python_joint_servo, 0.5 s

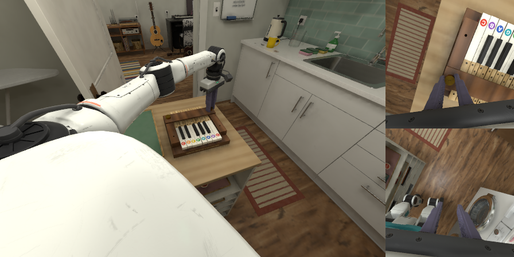R joints 88 70 -57 129 -69 114 -116, 310 -290 1075, 0 0 -100, -1 -100 0, 40. L joints 82 37 -75 32 -101 90 -91, 604 458 899, 0 -1 -100, -100 -8 0, 26. Torso joints 373. Base. Head 48 44. Camera 125 61 1346, 48 53 -70, 75 -67 0
right.servo_j([1.539, 1.217, -0.994, 2.257, -1.211, 1.987, -2.021])
right.gripper.move(0.040)
left.servo_j([1.424, 0.644, -1.313, 0.565, -1.771, 1.562, -1.581])
left.gripper.move(0.026)
torso.move(0.373)
base.move(0.000, 0.000, 0.000)
head.move(0.842, 0.771)

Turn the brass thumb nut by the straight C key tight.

left.servo_j([1.425, 0.644, -1.313, 0.564, -1.771, 1.562, -1.591])
left.gripper.move(0.041)
